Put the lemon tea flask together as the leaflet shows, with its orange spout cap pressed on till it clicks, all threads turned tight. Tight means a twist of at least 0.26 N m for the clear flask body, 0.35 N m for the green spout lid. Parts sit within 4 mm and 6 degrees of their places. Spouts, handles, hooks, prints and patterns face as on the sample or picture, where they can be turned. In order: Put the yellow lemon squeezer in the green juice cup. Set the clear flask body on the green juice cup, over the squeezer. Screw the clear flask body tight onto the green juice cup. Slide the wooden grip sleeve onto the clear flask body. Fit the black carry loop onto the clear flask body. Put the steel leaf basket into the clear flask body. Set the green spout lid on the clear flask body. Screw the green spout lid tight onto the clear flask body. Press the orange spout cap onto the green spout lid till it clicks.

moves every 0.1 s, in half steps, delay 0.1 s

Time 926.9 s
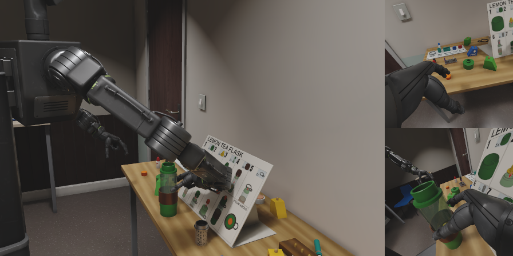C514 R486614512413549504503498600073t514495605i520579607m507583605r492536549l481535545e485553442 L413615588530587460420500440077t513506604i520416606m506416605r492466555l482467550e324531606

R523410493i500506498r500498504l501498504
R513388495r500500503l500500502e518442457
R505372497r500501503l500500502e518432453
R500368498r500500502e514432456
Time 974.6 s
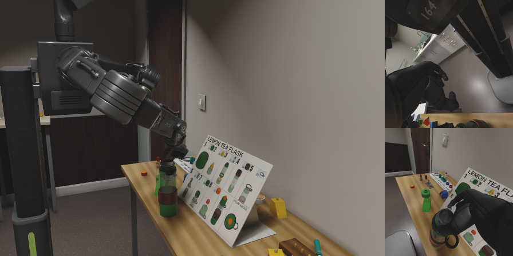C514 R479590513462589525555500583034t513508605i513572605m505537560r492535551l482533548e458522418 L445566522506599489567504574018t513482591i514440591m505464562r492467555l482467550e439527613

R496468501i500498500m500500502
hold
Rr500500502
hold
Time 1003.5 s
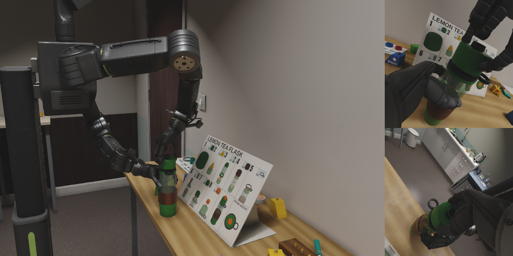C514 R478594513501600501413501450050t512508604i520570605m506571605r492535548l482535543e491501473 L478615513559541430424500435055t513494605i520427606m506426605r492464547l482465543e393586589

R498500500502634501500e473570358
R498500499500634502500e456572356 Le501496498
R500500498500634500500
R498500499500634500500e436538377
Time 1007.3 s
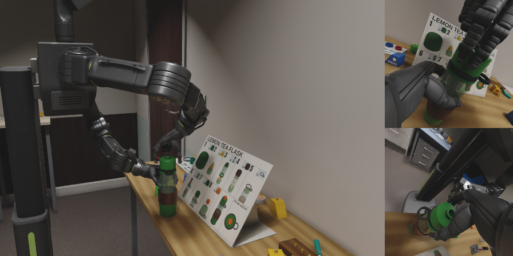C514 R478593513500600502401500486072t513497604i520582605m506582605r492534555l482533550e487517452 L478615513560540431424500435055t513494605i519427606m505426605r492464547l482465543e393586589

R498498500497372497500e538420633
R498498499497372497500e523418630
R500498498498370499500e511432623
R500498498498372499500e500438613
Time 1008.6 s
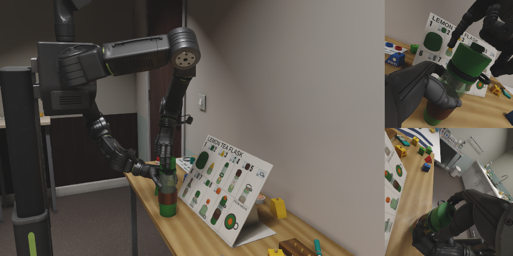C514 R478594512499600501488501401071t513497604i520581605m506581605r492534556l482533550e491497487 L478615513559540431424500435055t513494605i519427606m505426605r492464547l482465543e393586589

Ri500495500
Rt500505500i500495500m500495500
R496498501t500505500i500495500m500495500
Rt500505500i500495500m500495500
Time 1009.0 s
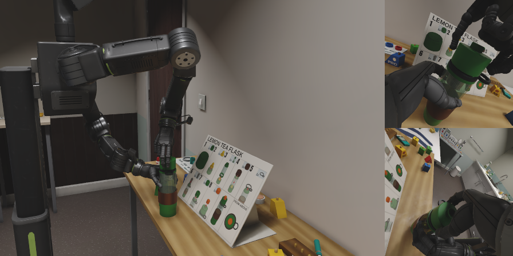C514 R478594513500600501487500401058t513504604i520575605m506575605r492534556l482533550e491497488 L478615513559540431424500435055t513494605i519427606m505426605r492464547l482465543e393586589

Rt500505500i500495500m500495500
Rt499500500i500495500m500495500
Rt500501500i500499500m500499500
Rt501513499i499495500m500495499r500500499l500500499
Rt502526497i499490499m500491498r500500497l500500498
Rt502533494i499485499m499486497
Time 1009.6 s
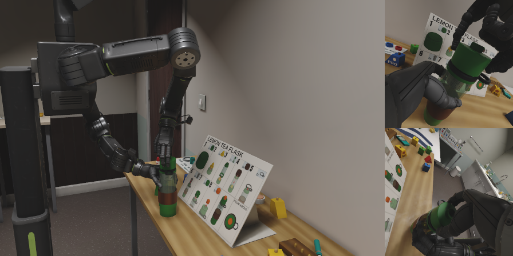C514 R478594513500600501487501401052t513507604i520572605m505572605r492534555l482533549e491497488 L478615513559540431424500435055t513494605i519427606m505426605r492464547l482465543e393586589

Rt502531494l500500498
Rt502532493i498483498m500484497r500500498l501500498
Rr500500498
R498498500500504500500r500500498l500500498 Li500515498
R498498500500532500500r500500498l500500498
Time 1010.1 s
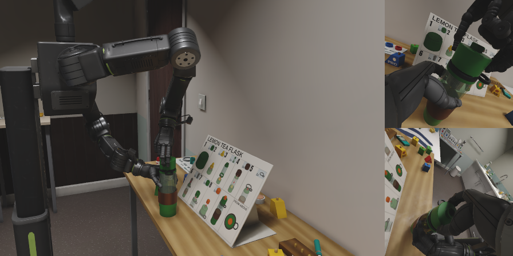C514 R478594513500600501487501401050t512508605i520571605m505571605r492534551l483533546e491497488 L478615513559540431424500435055t513494605i520427606m505426605r492464547l482465543e393586589

R498500500500566500500e504510472
R498500499500600500500i499483498r500500498l500501498
R498500499500620500500
R498500500500632500500e500520422
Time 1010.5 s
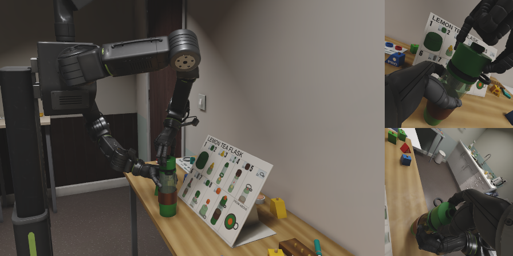C514 R478594513500600501441501420050t511508605i521571605m506571605r492534549l482534544e492500480 L478615513559540430424500435055t513494605i521428605m505426605r492464547l482465543e393586589

R498500500500634500500t504532493r499501499l500501499e494526405
R496500501500636500500e485552374
R496500501500634502500e472568357 Le502500501
R498500499500636502500e455574352 Le502500500
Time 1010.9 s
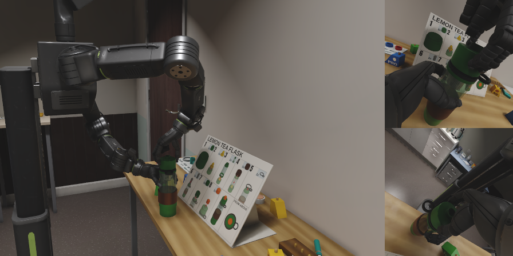C514 R478594513500600500401501488050t512508605i521571605m506571605r491535548l482535543e490507460 L478615513559541430424500435055t513494605i521428605m505426605r492464547l482465543e393585589

R499500496500636500500t504532493r500501499
R498500499500636500500
R496500501502634500500e434520394
R496502501502634500500
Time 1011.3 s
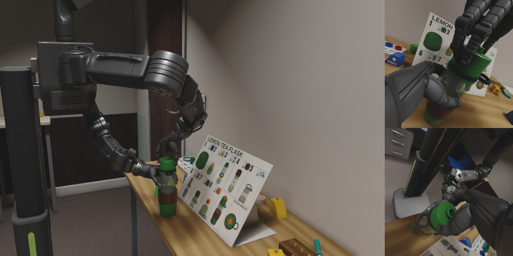C514 R478594513501600499424501564050t512508605i521571605m506571605r491535547l482535543e480514439 L478615513559541430424500435055t513494605i521427605m505426605r492464547l482465543e393586589

R496502501502632500500e428520412
R496500501502626500500e434522429
R494500501502618500500e440532444
R494502501502612500500t505532493r500501499
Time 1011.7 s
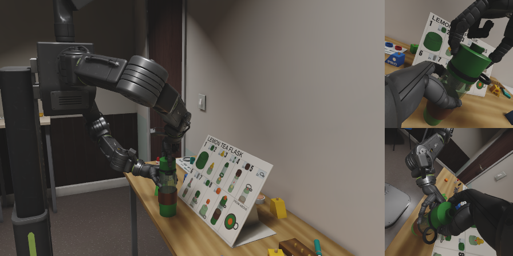C514 R478594512500600498490502599050t512508605i521571605m506571605r491535547l482535543e468518426 L478615513559541430424500435055t513494605i521427605m505426605r492464547l482465543e393586589

R496502501502610500500
R497500503501602498500
R499500504501590498500
R499500504501562498500
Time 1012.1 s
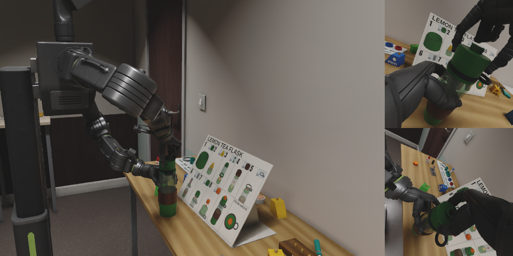C514 R478595512499600499550501587050t513508605i521571605m506571605r492536547l482535543e465522423 L478615513559541430424500435055t513494605i521428605m505426605r492464547l482465543e393586589

R499500502501532498500
hold
hold
R497498503500500498500
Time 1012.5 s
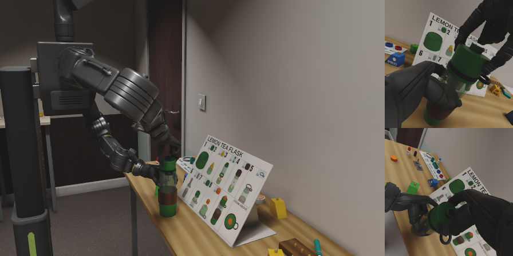C514 R478595512499600500562501579050t514508605i521571605m506571605r492536547l482535543e465523424 L478615513559541430424500435055t513494605i521428605m505426605r492464547l482465543e393586589

hold
Lt503468494i498515499
Rt503527494i498485498m499487497
Rt501512499i499494500m500494499
R496500501t500499500i500501500m500501500
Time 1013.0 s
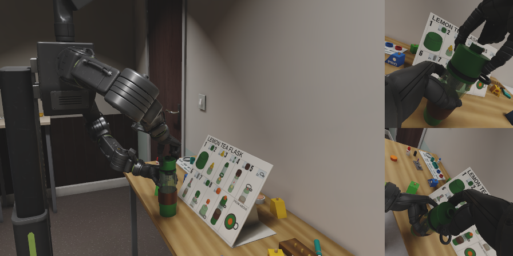C514 R478594513500600500562501579050t514508605i520571605m505571605r492536547l482535543e465523424 L478615513559541431424500435055t513494605i520427605m505426605r492464547l482465543e393586589

Rt500499500
Rt500499500i500502500m500502500
R497498503500492500500t500499500i500502500m500502500
R497494503500478498500t500496500i500504500m500504500r500500501
R496494501498454499500t500491500i500509500m500510500l500498502
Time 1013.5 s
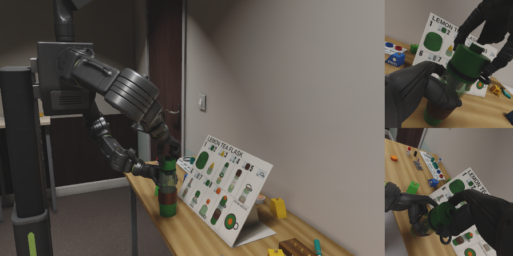C514 R478595513500600500560500580056t513505605i521574605m505574605r492536547l482535543e465523424 L478615513559541431424500435055t513494605i520427605m505426605r492464547l482465543e393586589

R496496499498428500500t500491500r500498505l500498505
R496498499498408500500t499494500i499504500m500505500r500499503l500499503
R499498502502398500500r500498506l500500502
R501498504502390500500t499500500l501500501
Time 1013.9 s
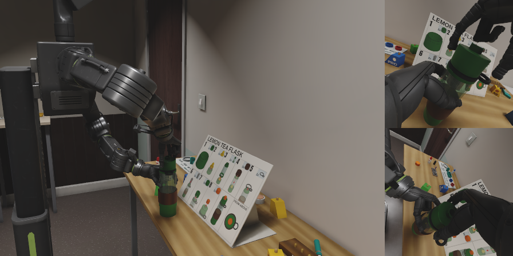C514 R478594512500600498520502598074t513496605i520582605m505582605r492535551l482533546e465520423 L478615513559541431424500435055t513494605i520427605m505426605r492464547l482465543e393586589

R501496504502386501500t500501500r500499504
R497496505502380501500l500500501
R495494505502378501500l500500501
R495496505500376502500l500500501
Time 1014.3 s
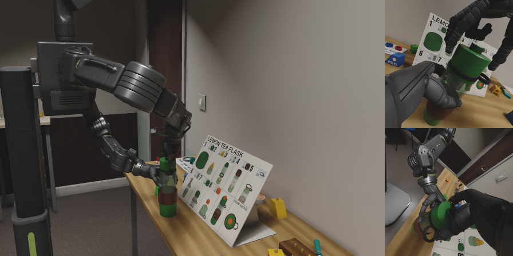C514 R478594512501600499453502588072t513497605i520582605m505582605r492533555l482533548e473520431 L478615513559541431424500435055t513494605i520427605m505426605r492464547l482465543e393586589

R495496503500378502500l500500501
R496498501498378500500l500500501e558506587
R494498501498378500500l500500502e558488595
R496498501498378499500e559462609
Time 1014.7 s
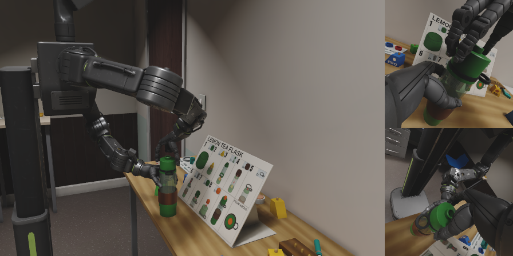C514 R478594513501600501406501534072t513497605i520582605m505582605r492534555l482533549e483521445 L478615513559541431424500435055t513494605i520427605m505426605r492464547l482465543e393586589

R497498503498378499500e555438620
R498498500498376499500e546418633 Le502498501
R498498499498376499500e533418630
R500498498498378499500e518424629
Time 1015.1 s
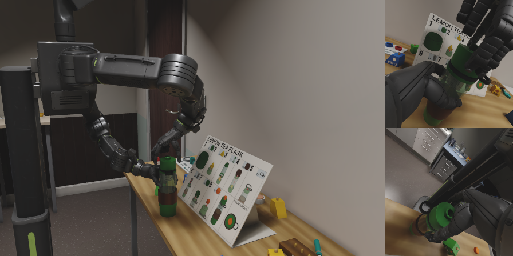C514 R478594513500600502411501454072t513497605i520582605m505582605r492534555l482533550e491509466 L478615513559540431424500435055t513494605i520427605m505426605r492464547l482465543e393585589

R500498498498380499500e507440617
R498500499498390499500e499448601
R498502499498408499500
R498502499498440499500
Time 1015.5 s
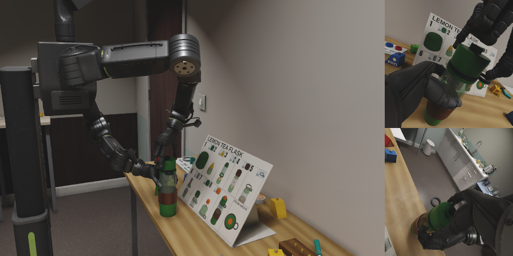C514 R478594513500600501459501409072t513497605i520582605m505582605r492534555l482533550e492500483 L478615513560540431424500435055t513494605i520427605m505426605r492464547l482465543e393585589

R498500499498470499500
hold
R498500500500498500500
hold
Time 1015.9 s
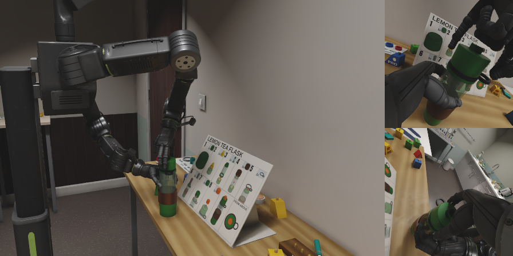C514 R478595513500600500472500404072t513497605i520582605m505582605r492534555l482533550e492499485 L478615513559541431424500435055t513494605i520427605m505426605r492464547l482465543e393585589

hold
R496498501t500501500i500499500m500499500
Rt500504500i500495500m500495500
R496496501500502500500t500504500
Rt500504500i500496500m500495500
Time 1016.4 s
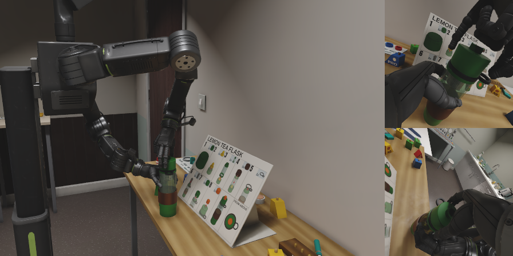C514 R478595513500600501472500404065t513500605i520578605m505579605r492534555l482533550e492499485 L478615513559541431424500435055t513494605i520427605m505426605r492464547l482465543e393585589

R498498500t500504500i500496500m500495500
Rt500504500i500496500m500495500
R498500500500502498500t500504500i500496500m500495500
Rt500504500i500496500m500495500
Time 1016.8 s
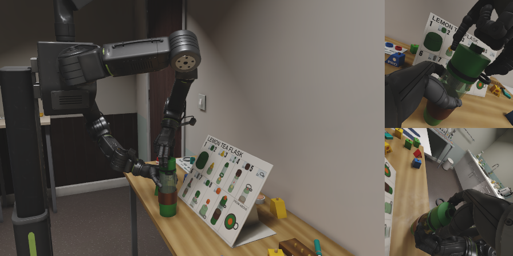C514 R478594513500600501471500404056t513504605i520573605m505573605r492534555l482533550e492499485 L478615513559541431424500435055t513494605i520427605m505426605r492464547l482465543e393585589

R496498501500502500500t500504500i500496500m500495500
Rt500499500i500499500m500500499
Rt500510500i500496500m500495499r500500499l501500499
Rt501523498i499490500m500490498r500500498l501500498
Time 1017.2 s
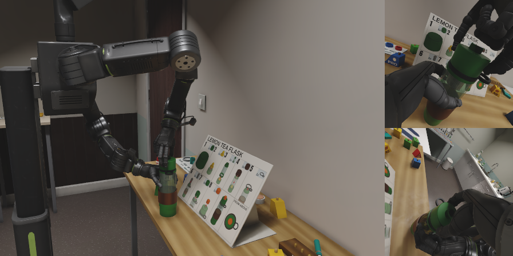C514 R478594513500600501470500405051t513507605i520571606m505571605r492533554l482533549e492499485 L478615513559541431424500435055t513494605i520427605m505426605r492464547l482465543e393585589

Rt502532494i499485498m500485497
Rt502530494r500500497l501500498
R498498500500498500500t502530494i499484498m499484497l500500498
R498498500500496500500r500500498e498494509
Rr500500498l500500498e498494509
Rr500500498
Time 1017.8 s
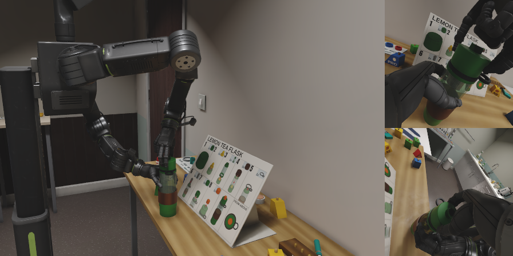C514 R478594513500600501472501404050t513508605i520571605m504570605r492533551l482533546e491498486 L478615513559541431424500435055t513494605i520427605m505426605r492464547l482465543e394586589

hold
R496498501500504498500r500500498l500501498
R496498501500532498500
R496500501500564500500
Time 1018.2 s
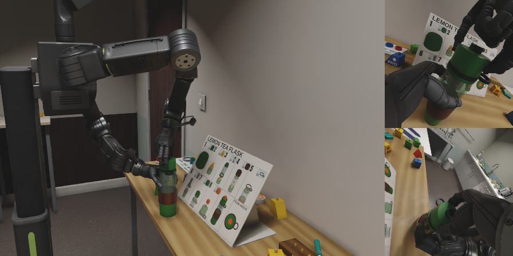C514 R478594513500600501467501406050t512508605i520571605m505570605r492533549l482534544e491499485 L478615513559541431424500435055t513494605i520427605m505426605r492464547l482465543e393586589

R498500500500596500500e504518446
R500500498500616500500r500501499l500501499
R498500499502626500500
R498500500502628500500e490534396
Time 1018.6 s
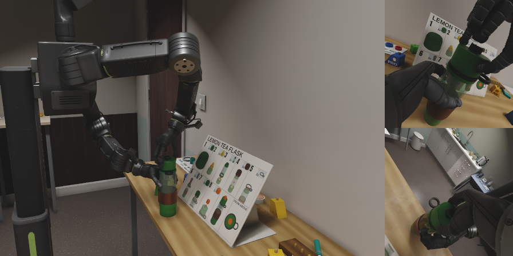C514 R478595513501600500412501452050t512508605i520571605m505570605r492534548l482535543e492502474 L478615513559541430424500435055t513494605i520427605m505426605r492464547l482465543e394586589

R496500501502628500500e478554374
R496500501500628500500r499501499e465566360 Lt502469494i497516499
R498500499500630500500e451564364 Le502500500
R498500499502630500500
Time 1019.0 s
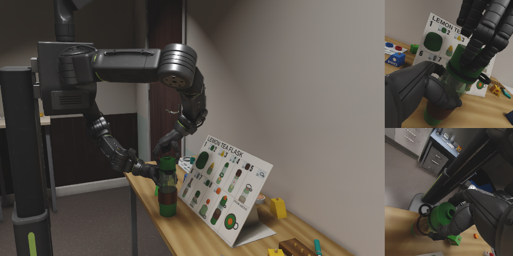C514 R478595513501600500402501519050t512508605i520571605m505570605r491535547l482535543e487512451 L478615513559541430424500435055t513494605i519427605m505426605r492464547l482465543e393586589

R498500499502630500500
R496500501502630500500t506530493r500501500e436516404
R499500502502630500500t511530494i497485498m499483496
R500500502502628500500t518530494m498482496e433518424
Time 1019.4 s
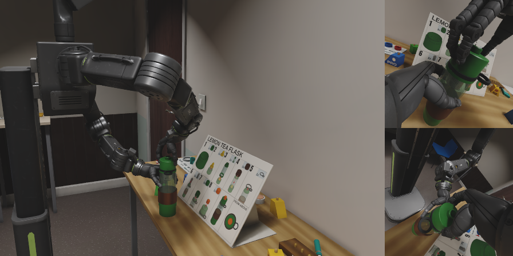C514 R477595513501600499443502582048t499510603i523568605m508572605r491535547l482535543e476515434 L478615513558540430423500436055t512493604i519426606m505425606r492464547l482465543e394586590

R502500501501624498500t523529495m497481496
R502500501501618498500t529530495m495480496e444526447 Li498519498m500519496
R502500501501616498500
R506500501499614496500t534529495i493489498m493479495 Lt508472495r500500499
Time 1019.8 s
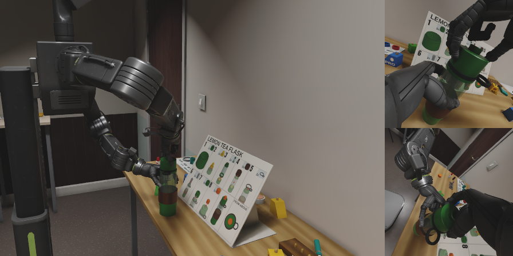C514 R476595513498600499514501599042t490513600i525565605m510572605r491536547l482535543e467519424 L478615513556541428421499438054t509493604i521426606m507425607r492463549l482465543e395585591

R510498498499608496500i491488498
R512498497499596494500 Lt510470495
R512498497499570494500i491488498m493477494
Lt511469495
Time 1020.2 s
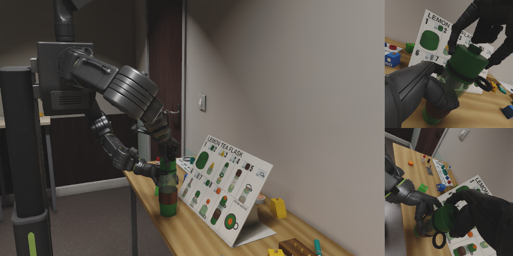C514 R477595514498600501553500585041t487514599i524563605m511572605r491536547l482535543e465523424 L479615512555541427420499440054t510493603i521427606m508426607r492463549l482465543e395585591

R509498496497524495500 Lt505470495i498516498m497517495
Rt538528497i493491498m492480495
hold
hold
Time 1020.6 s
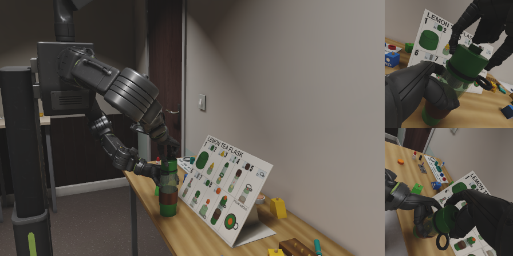C514 R477595514499600502556499583041t487513599i523562605m510571605r491536547l482535543e465523424 L479615512555541427420499440054t509493603i522427606m507426608r492463549l482465543e395585591

R509498496495502497500
R509498496495490497500
R507500496495478497500
R507500496495472497500
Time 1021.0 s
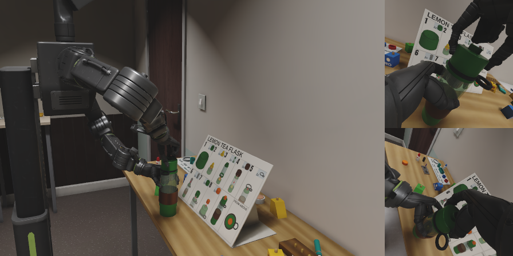C514 R477595513499600501544499590043t489511600i522563605m508571605r491536547l482535543e465522423 L479615512555541427420499439054t509493603i522426606m507425607r492463548l482465543e395585591

R507498496495470497500
R507498496497474497500
R508500498497486497500
hold
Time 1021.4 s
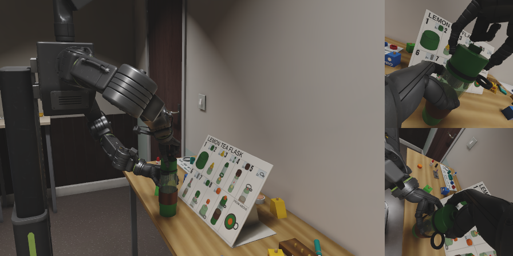C514 R477595513500600500527500596047t496509602i521565605m506571605r491536547l482535543e465521423 L479615512556541428421499438054t510493604i521426606m507425607r492464548l482465543e395585590

hold
Lt503470495
hold
R506500499500504498500
R506500499500488498500
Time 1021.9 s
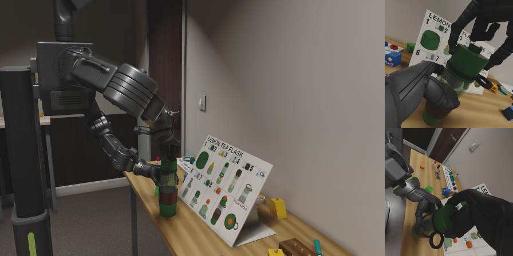C514 R477595513500600500527500596047t496509602i521565605m506571605r491536547l482535543e465521423 L479615512556541428421499438054t509493604i521426606m507425607r492463548l482465543e395585590

R506500499498470499500
R506500499500452498500t530532494i495489498m497481495
R506500499500442498500
R506500501501442498500m498483496
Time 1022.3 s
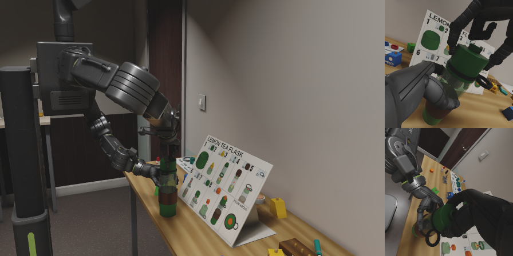C514 R477595513500600499500501600050t506507604i520568605m504571605r491536547l482535543e467519425 L478615512557540428422499438054t510493604i521427606m507425607r492464548l482465543e395585590

R504500501501450498500
R500500502502468500500t518533492m500484496
hold
R499500502
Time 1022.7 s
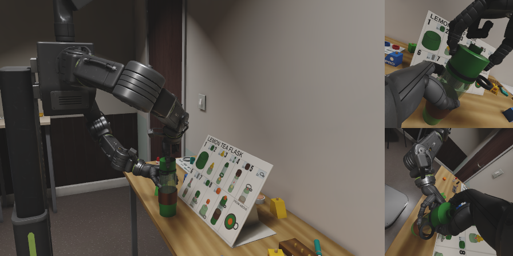C514 R478595513500600499475501597050t518508605i519571605m503570605r491536547l482535543e469519427 L478616512558540429423499437054t510493604i521427606m507426607r492464547l482465543e394585590

Rt511531492m500485496
Lt502469494m498516495
Rt509531493 L498498500500500500500
hold
Rt508530493m501485496
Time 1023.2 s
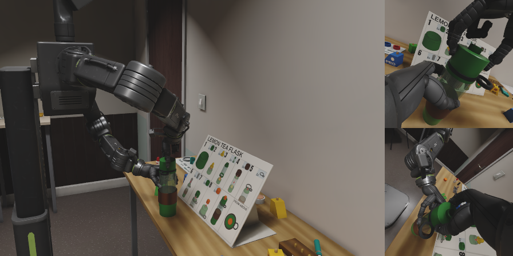C514 R478595513501600499475501597050t518508605i519571605m503570605r491536547l482535543e469519427 L478616512557541429422499437054t510493604i521427606m507426607r492464547l482465543e394585590

hold
Rt506530493 L496498501t501472496i498514499m498515496
Lt500487500i499506500m499507499
Rt505530494 L497498503501494498500t500501500i500499500m500499500
L497498505501492498500i500499500m500499500
Rt504530494 L497498505501494498500t500501500i500498500m500498500
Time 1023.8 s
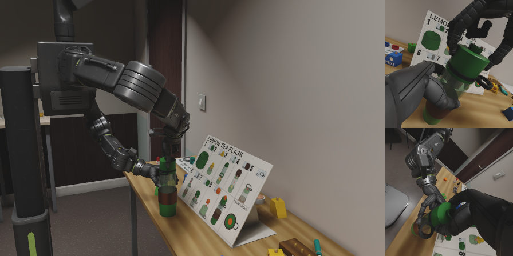C514 R478595513501600499475501597050t517508605i519571605m504570605r491536547l482535543e469519427 L478615512557541429422500437057t510495604i522426606m507425607r492464547l482465543e394585590

Lt500501500i500498500m500498500
Rt501530494i499484498 L497500503501498498500t500503500i500496500m500496500
R496500501500492500500 Lt502511500i499491500m499491499r500502502l500500502
R496500501500476500500t498531494 Lt503513500m498491499r500503503l500501503
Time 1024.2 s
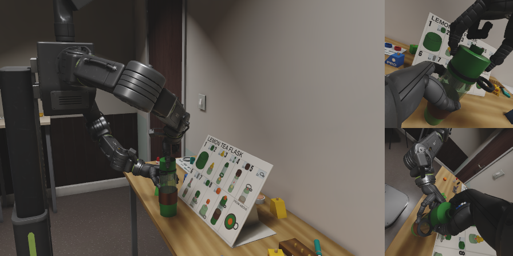C514 R478595513501600499476501597050t519508605i517571605m503569605r491536547l482535543e469519427 L478615513559541430424501436064t509498604i522422606m508421607r492464547l482465543e394585589

R496500501502458500500 Lt503508500m498495498r500502505l500500504
R496500501502444500500t497531494 Lt502501500i499500499m499500498l500501503
R497500503502434500500t496530494m502486497 Lt501497501r500500503l500500502
R496500501500430500500
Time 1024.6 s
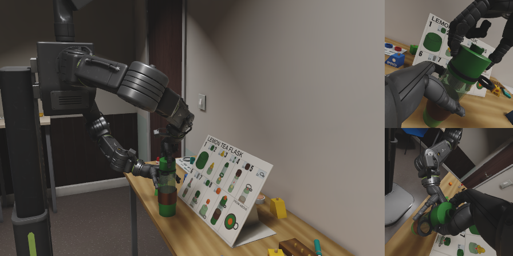C514 R478595513501600499452501588050t518508605i518571605m503569605r491536547l482535543e473520431 L478616513559541431424501435079t513507604i521416606m506416605r492466552l482466547e394586589

R497500503500436502500t495531494i500484498m502486496 Lr500500502l500500501
R497500503500446502500 Ll500500501
R497500503500464502500 Lr500500502
Ll501501502
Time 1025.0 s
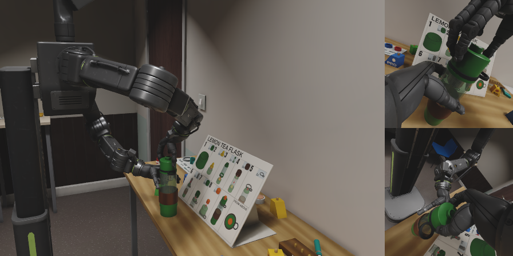C514 R478595513501600499424501565050t512507604i519570605m504570605r491536547l482535543e477521436 L478616513559541431424501435077t513506605i520416605m506416605r492466554l482466548e394586589

hold
R496500501502498500500
hold
L498498500
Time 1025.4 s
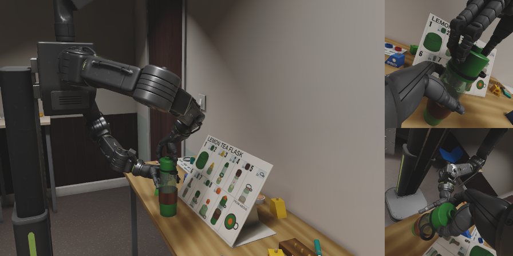C514 R478595513502600500421501561050t511507604i519570605m504571605r491536547l482535543e478521437 L478616513559541431424501435077t513506605i520416605m506416605r492467555l482467550e393586589

Rt501528495i499486498m501486496
Rt500513499i499494500m501493499 L488492511r500499501
Rt500499500i500501500m500501500 L477484524
L466478537
